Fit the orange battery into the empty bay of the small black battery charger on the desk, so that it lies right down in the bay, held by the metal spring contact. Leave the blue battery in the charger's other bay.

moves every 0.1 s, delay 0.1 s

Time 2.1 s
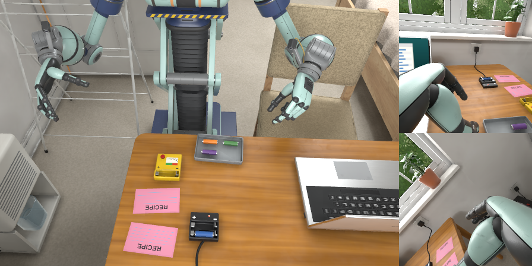C550 R414637395580530447441521422096t515488623i521606624m504606625r487607622e390672505 L547656396442581488500515599020t515479625i515431626m506457574r490460566e597668493

L455526503508505489500t500495500i500505500
L456528503507504490500t500492498i501510498m500500499r500500499
L460528502506504491500t500499500i500502500m500500501r500500501
L465527502505504493500t500499500i500502500m500500501r500500501
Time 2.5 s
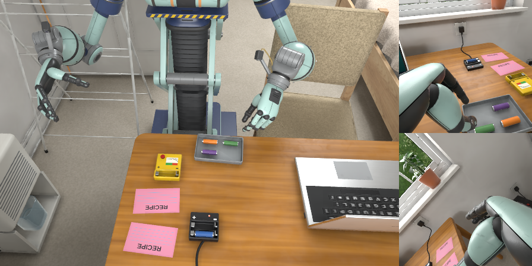C550 R414637395580530447441521422096t515488623i521606624m504606625r487607622e390672505 L532667397453588499507505600010t515472624i516437625m506457574r490460566e592670485

L474522502504503495500t501489497i501510497m500500499r500500499
L483515503503502496500t500499500i499499500m500499500r500500499
L491507502
L496502501m500500501r500500501
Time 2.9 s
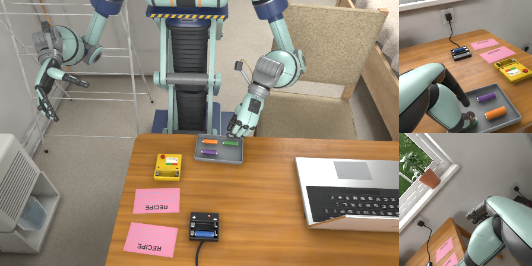C550 R414637395580530447441521422096t515488623i521606624m504606625r487607622e390672505 L524674398458591504510500599008t515470624i515437625m506456574r490460565e587671481

hold
hold
Li500499500
hold
